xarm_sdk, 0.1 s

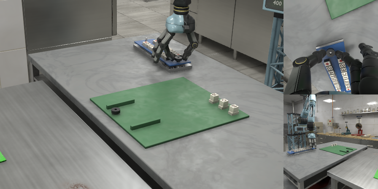R 463 -313 58, 0 0 -100, 75 -66 0, 27, tips 0 -27 175, 30 95 176, 0 24 178, -30 95 176. Camera 1883 733 702, -68 -60 -42, -66 75 2
arm.set_servo_cartesian([463.0, -312.5, 58.0, 179.8, 0.0, 48.6])
arm.set_gripper_position(152)
arm.move_thumb(0.0, -26.7, 175.4)
arm.move_index(30.3, 94.7, 176.2)
arm.move_middle(0.0, 23.9, 178.1)
arm.move_ring(-30.3, 94.7, 176.2)

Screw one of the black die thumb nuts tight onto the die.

arm.set_servo_cartesian([462.8, -311.2, 62.0, 179.8, 0.0, 75.3])
arm.set_gripper_position(150)
arm.move_thumb(0.0, -27.6, 175.5)
arm.move_index(30.3, 95.4, 176.2)
arm.move_middle(0.0, 22.6, 177.4)
arm.move_ring(-30.3, 94.6, 176.3)
